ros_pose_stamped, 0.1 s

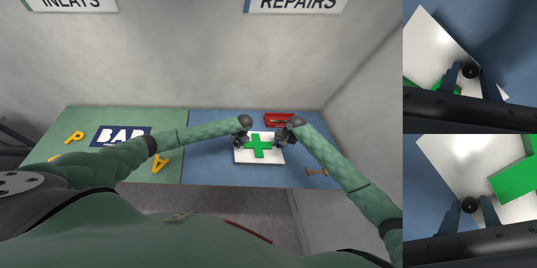R 702 -348 64, 0 0 -100, 14 99 0, 37. L 654 -92 64, 0 0 -100, 71 71 0, 37. Base. Camera 135 12 859, 56 13 -82, 22 -98 0
right_pose: {position: {x: 0.7019, y: -0.3476, z: 0.0637}, orientation: {x: -0.069, y: -0.998, z: 0.002, w: 0.001}}
right_gripper: {position: 0.0366}
left_pose: {position: {x: 0.6544, y: -0.0916, z: 0.0641}, orientation: {x: -0.383, y: -0.924, z: 0.001, w: 0.001}}
left_gripper: {position: 0.0372}
base: {forward: 0.0000, left: 0.0000, turn_left: 0.000}

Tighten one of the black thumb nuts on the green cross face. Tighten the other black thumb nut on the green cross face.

right_pose: {position: {x: 0.7016, y: -0.3477, z: 0.0641}, orientation: {x: 0.184, y: -0.983, z: 0.001, w: 0.001}}
left_pose: {position: {x: 0.6542, y: -0.0913, z: 0.0636}, orientation: {x: -0.138, y: -0.990, z: 0.001, w: 0.002}}
base: {forward: 0.0000, left: 0.0001, turn_left: 0.000}
